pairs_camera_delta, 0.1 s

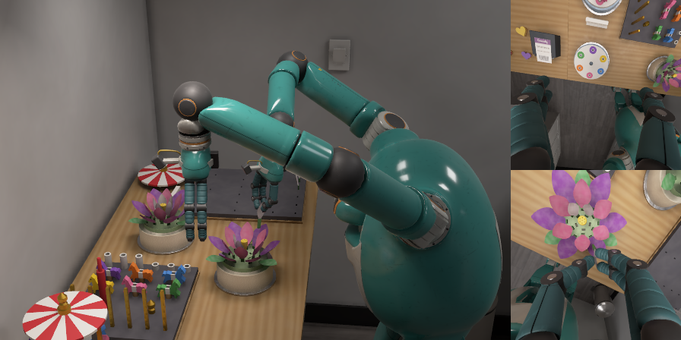R 20 92 1927, -18 86 47, -46 -50 74, 0, tips 0 -9 145, 12 7 147, -12 8 147. L -109 86 1416, 2 90 44, 2 -44 90, 126, tips 0 75 145, 12 -74 147, -12 -74 147. Base. Camera 1148, -2 -89 -45

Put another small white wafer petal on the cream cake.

R: position x=-13 y=+35 z=-29 rotation rx=+2.6 ry=-13.5 rz=-4.1 grip=-1 thumb thumb_x=+0 thumb_y=+5 thumb_z=-2 index index_x=+0 index_y=-4 index_z=-2 middle middle_x=+0 middle_y=-3 middle_z=-1 | L: position x=+0 y=+0 z=+0 | base forward=+0 left=+0 turn_left=+0.0
